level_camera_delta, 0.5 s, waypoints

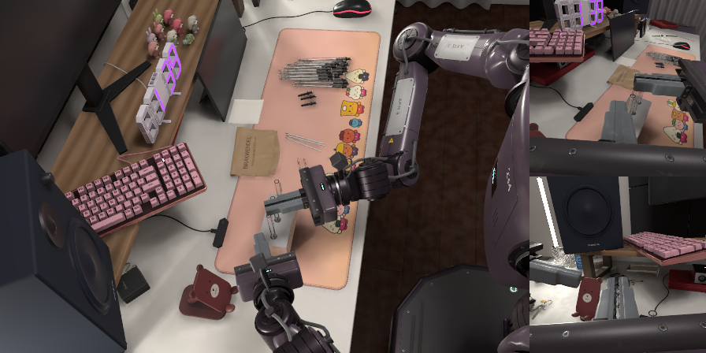R -108 904 539, -98 0 -22, -22 0 98, 4. L -129 902 464, -21 34 92, 97 0 22, 0. Base. Camera 1837, -11 82 56, 99 13 0

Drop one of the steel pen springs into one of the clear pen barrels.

R500512500500500500496 L500500500 B500500500
